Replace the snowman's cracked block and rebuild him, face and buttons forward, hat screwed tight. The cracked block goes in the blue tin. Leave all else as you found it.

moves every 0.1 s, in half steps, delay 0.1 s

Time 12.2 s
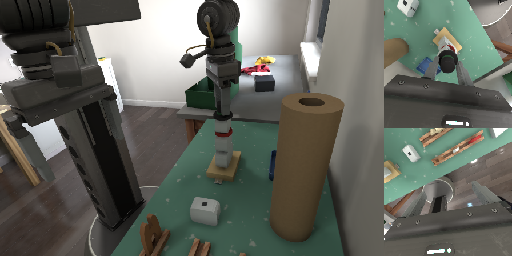C528 R454547322500600500441500419110e412466282 L515560381500600500492500600042e538455425

L500498500500614500500e491470489
L500498500500612500500e496484495
L500498500500614500500
L500502500501614502500e500504500
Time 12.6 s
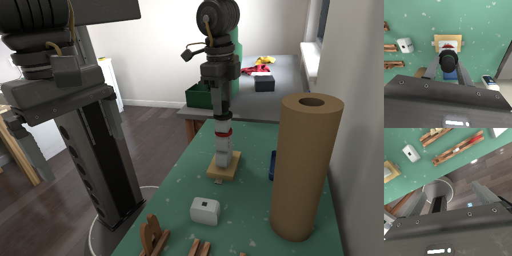C528 R454548322500600500441500419110e412466282 L515560380500600500567500574042e536450422

L500500500500614500500
L500500500500612500500e502506503
L500500500500614500500
L500500500500614500500e502506503
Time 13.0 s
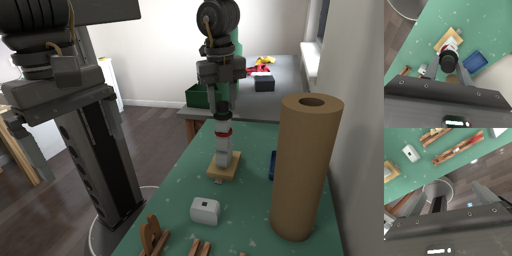C528 R454548322500600500441500419110e412466282 L515560380500600500600500504042e536450422

L500498500500616500500
L501500502500616500500e502502503
L500500500500616500500e500500500
L500500500502612499500e501506502
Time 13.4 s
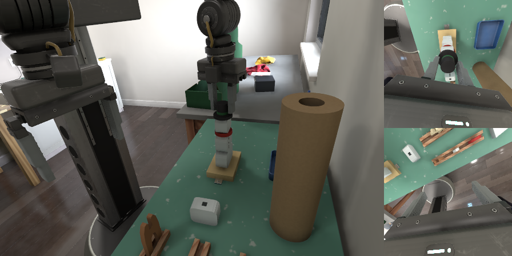C528 R454547322500600500441500419110e412466282 L515560380500600500571500430042e536450422

L500498500502614499500
L500500500500614500500
L500498500500614500500
L498500501501590502500
